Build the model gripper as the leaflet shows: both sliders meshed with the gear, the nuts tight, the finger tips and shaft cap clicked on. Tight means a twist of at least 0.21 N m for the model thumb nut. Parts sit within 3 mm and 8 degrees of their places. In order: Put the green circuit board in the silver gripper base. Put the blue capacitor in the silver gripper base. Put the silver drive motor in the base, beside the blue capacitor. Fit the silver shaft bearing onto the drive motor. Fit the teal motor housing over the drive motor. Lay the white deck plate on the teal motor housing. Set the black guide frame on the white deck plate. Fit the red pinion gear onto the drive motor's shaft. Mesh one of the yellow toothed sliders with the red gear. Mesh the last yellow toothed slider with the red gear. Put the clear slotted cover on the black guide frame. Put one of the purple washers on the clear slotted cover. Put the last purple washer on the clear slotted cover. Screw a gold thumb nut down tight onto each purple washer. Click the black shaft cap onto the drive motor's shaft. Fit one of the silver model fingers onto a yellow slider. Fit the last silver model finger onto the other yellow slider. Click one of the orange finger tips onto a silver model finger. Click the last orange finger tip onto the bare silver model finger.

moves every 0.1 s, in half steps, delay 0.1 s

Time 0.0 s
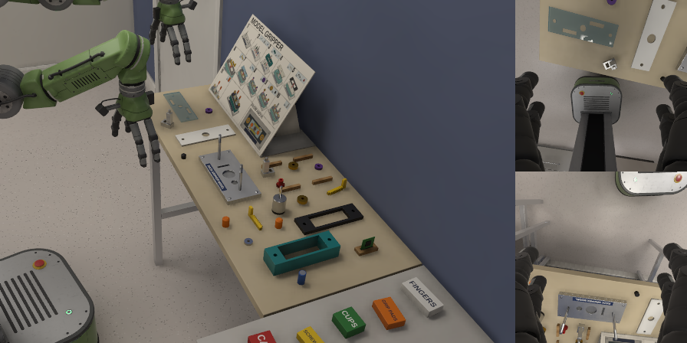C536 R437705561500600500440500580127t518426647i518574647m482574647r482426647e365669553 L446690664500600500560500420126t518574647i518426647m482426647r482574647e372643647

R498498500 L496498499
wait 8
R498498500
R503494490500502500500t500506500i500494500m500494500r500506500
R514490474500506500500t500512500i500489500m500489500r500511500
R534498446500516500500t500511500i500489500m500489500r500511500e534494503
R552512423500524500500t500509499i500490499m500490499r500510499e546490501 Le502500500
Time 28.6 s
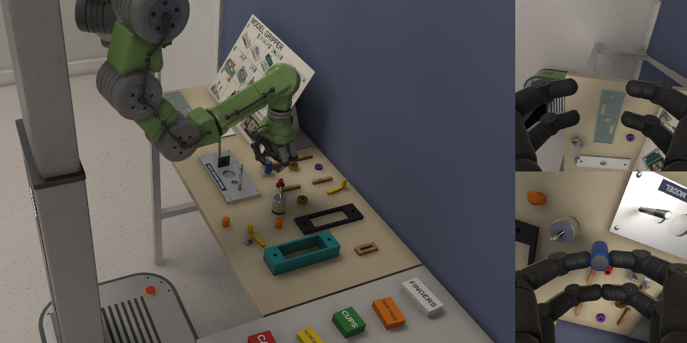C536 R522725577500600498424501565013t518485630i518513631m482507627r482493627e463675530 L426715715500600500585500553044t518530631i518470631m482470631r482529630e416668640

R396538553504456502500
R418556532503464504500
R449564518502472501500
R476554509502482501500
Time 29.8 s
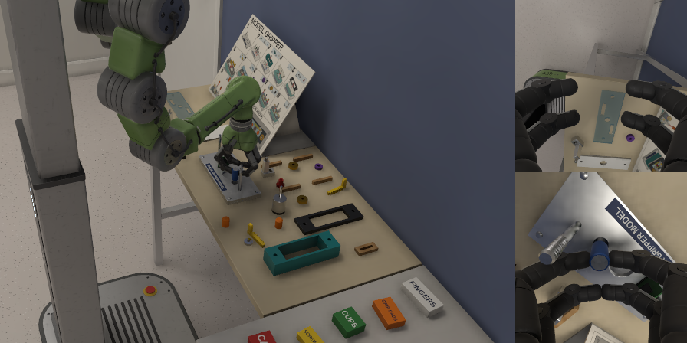C536 R501742588500600500406500533013t518485630i518513631m482507627r482493627e456680526 L426715715500600500585500553044t518530631i518470631m482470631r482529630e416669640

R500508500
R499508497
R499506497
R497506496
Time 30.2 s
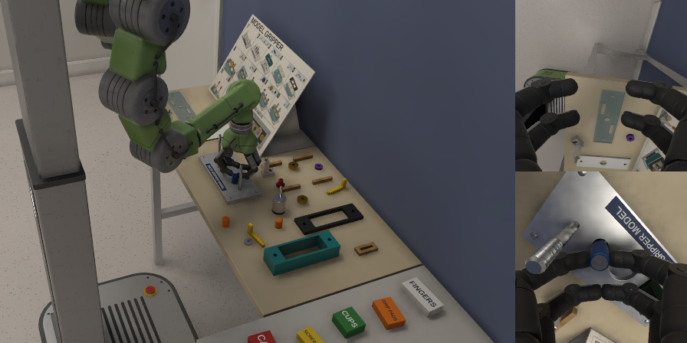C536 R501744589500600500406500533013t518485630i518513631m482507627r482493627e456681526 L426715715500600500585500553044t518530631i518470631m482470631r482529630e416669640

R499506497
R499506497
R499504497
R499502497
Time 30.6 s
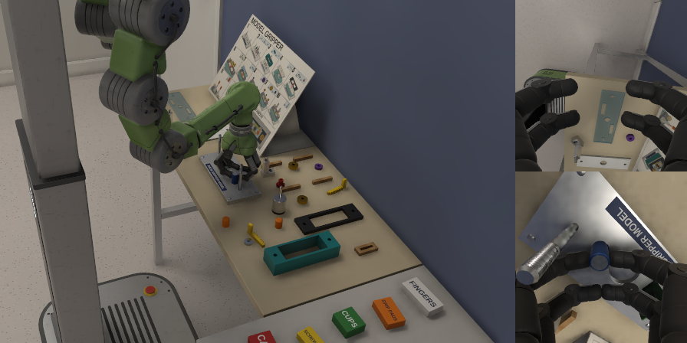C536 R501746588500600500406500533013t518485630i518513631m482507627r482493627e456681526 L426715715500600500585500553044t518530631i518470631m482470631r482529630e416669640

hold
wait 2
R499504497t500503499i500495498m500499500r500501500 L509494486t500498500i500502500m500502500r500498500
R499506497t500500499i500499500m500499500r500501500 L523490471
R499504497t500499500i500501500m500501500r500499500 L543492445t500498500r500499500
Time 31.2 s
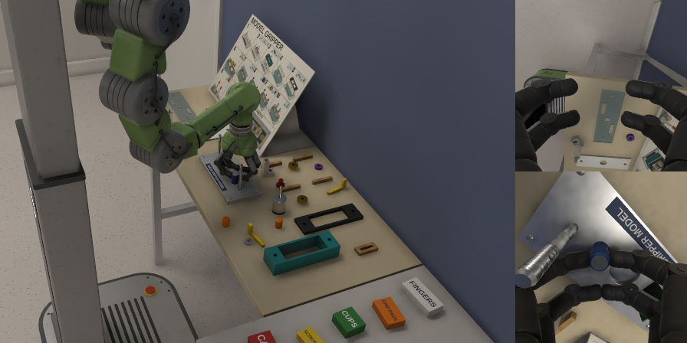C536 R501746588500600500406500533013t518485631i518514631m482507627r482493627e456682526 L427715714500600500585500553043t518530631i518470631m482470631r482529630e416669640

Rt500499500i500502500m500502500r500498500 L563496422500502500500
Rt500498500i500502500m500503500r500497500 L577502408
Rt500497500i500503500m500503500r500497500 L581506403498502499500
Rt500494499i500506499m500510501r500490501 L582508401498502499500
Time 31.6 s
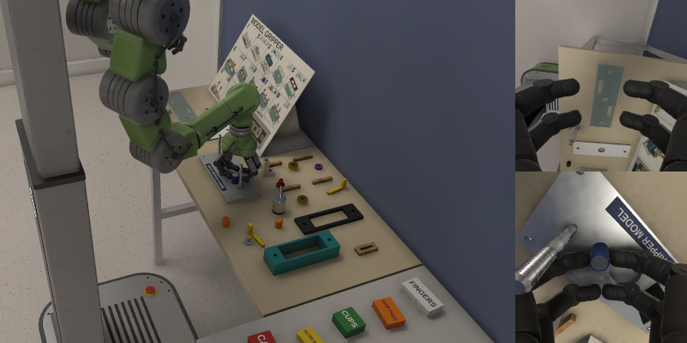C536 R501747588500600500406500533018t518483631i518516631m482508628r482491628e456682526 L439714700500600501585500552039t518528631i518472630m482472630r482528630e417671628

R498496499t500497500m500510502r500490502 L582508401
R498484499i500503500m500509502r500492502 L582510401498502499500
R499464497m500505502r500496502 L582510401498504499500
R502434496500502500500r500498501 L580510401
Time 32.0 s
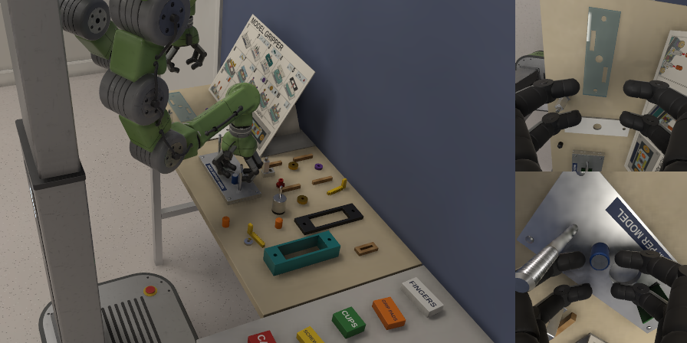C536 R501746588500600500406500533027t518478631i518521630m482518629r482482629e456681526 L456716680499600501586500551039t518528631i518472630m482472630r482528630e415674618

R508408493500506500500i500501500m500502501r500497501 L579512398499502497500
R525398479500508500500 L578512395497502496500
R545406461499508502500 L576510394497504496500
R563446437499510502500 L574510395
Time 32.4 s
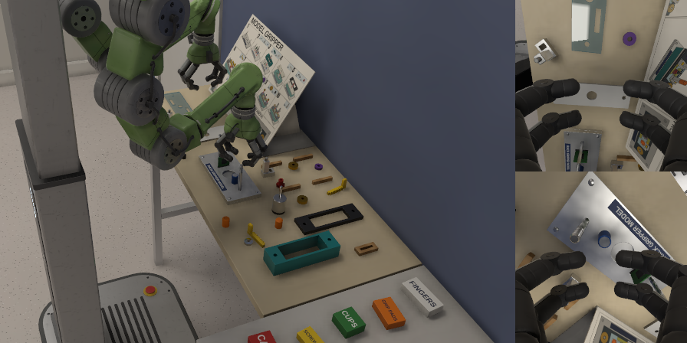C536 R504729586501600500407500536028t518478631i518522631m482521631r482479631e456679526 L473718659499600501587500550039t518528631i518472630m482472630r482528630e413676614

R573486415499510502500 L572512395498502499500
R567510396498510499500 L572510390498502499500
R554514386498510499500 L570510389496504498500
R539516379498512499500 L568510388
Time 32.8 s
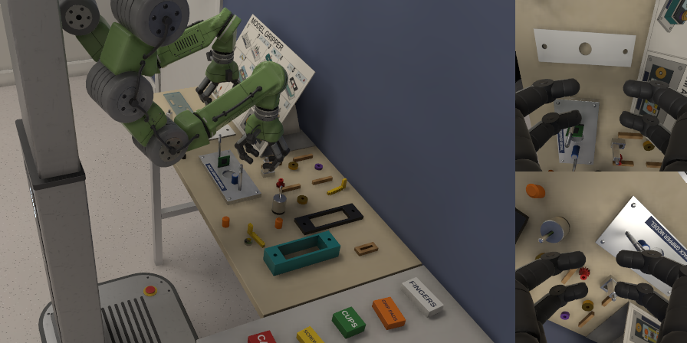C536 R517723570499600501410499543028t518479631i518522631m482521631r482478631e457676526 L488721637499600501588500548039t518528631i518472630m482472630r482528630e417678615

R533516378498512499500 L564510388498502499500
R529516377496512498500 L562510388498502499500
R525516377496510498500 L562510388496504498500
R522516378498510499500 L560510387
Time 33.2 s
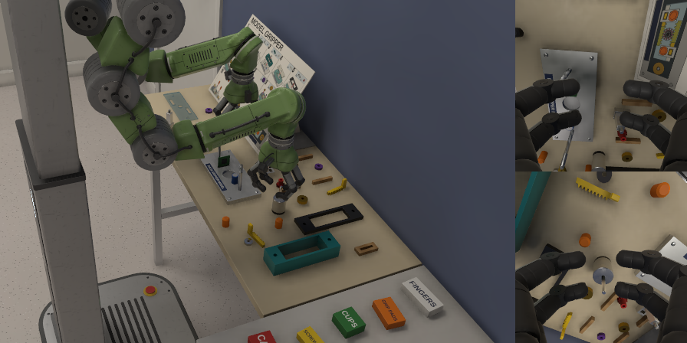C536 R525726545499600501413499550028t518479631i518522631m482522631r482478631e453677524 L502723614499600501589500546039t518528631i518472630m482472630r482528630e427678613

R522514382498510499500 L558508386499502497500
R520512397 L559508384499502497500
R515510416496504498500 L559508384
R510508441496504498500 L556508385496502498500
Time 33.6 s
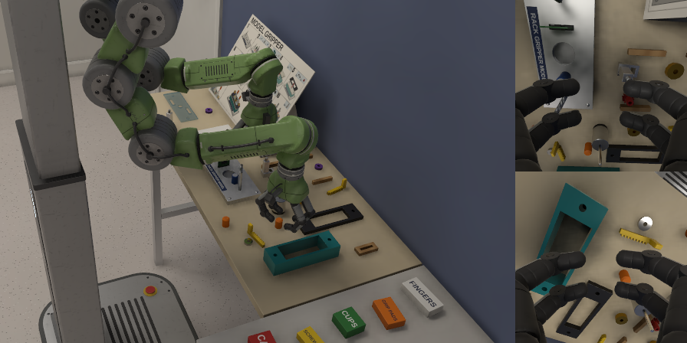C536 R530729522499600501417499555028t518479631i518522631m482522631r482478631e454677524 L514726590499600501590500544039t518528631i518472630m482472630r482528630e441676607

R505504462 L554508391
L547506405497502496500
R497498496 L538504423
R497498501 L526502446
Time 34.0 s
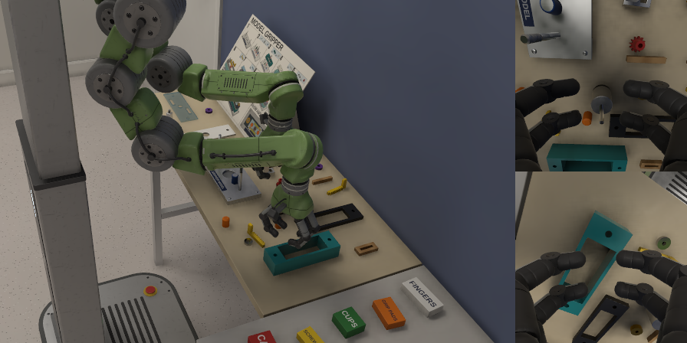C536 R532731513500600500418500557028t518479631i518522631m482522631r482478631e456677524 L526728568499600501590500543039t518528631i518472630m482472630r482528630e455670596

L515500467
L507498486498500499500
hold
hold
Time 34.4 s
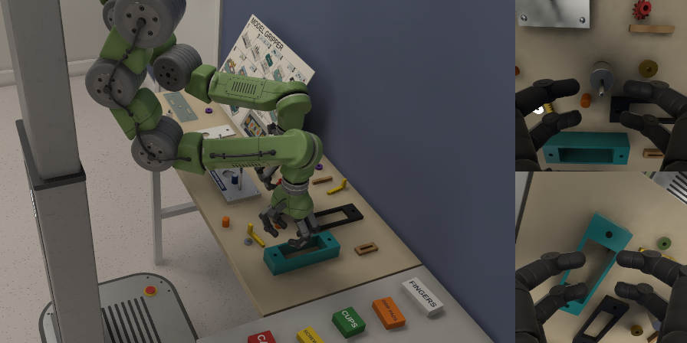C536 R532731513500600500418500557028t518479631i518522631m482522631r482478631e456677524 L530729560500600500590500543039t518528631i518472630m482472630r482528630e460666592

hold
hold
hold
R496498503
L498498504
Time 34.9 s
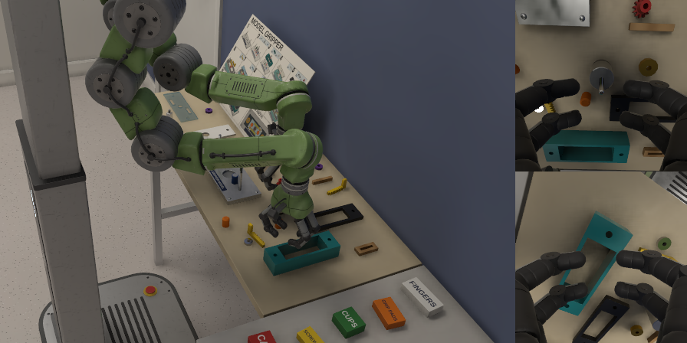C536 R532731513500600500418500557028t518479631i518522631m482522631r482478631e456677524 L530728560500600500590500543039t518528631i518472630m482472630r482528630e460666592

hold
hold
hold
L496514500
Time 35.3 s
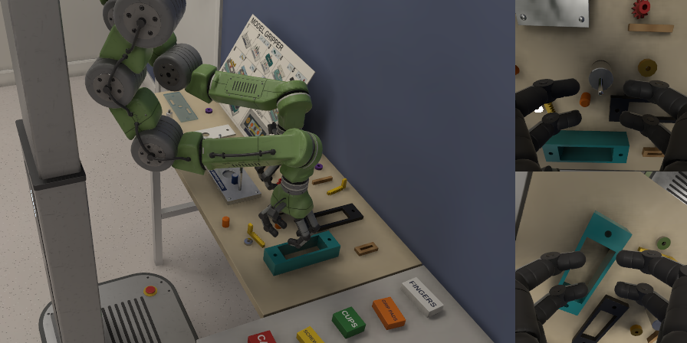C536 R532731513500600500418500557028t518479631i518522631m482522631r482478631e456677524 L530728560500600500590500543039t518528631i518472630m482472630r482528630e460666592

L496530500
L496548503
L497558501
L497558501
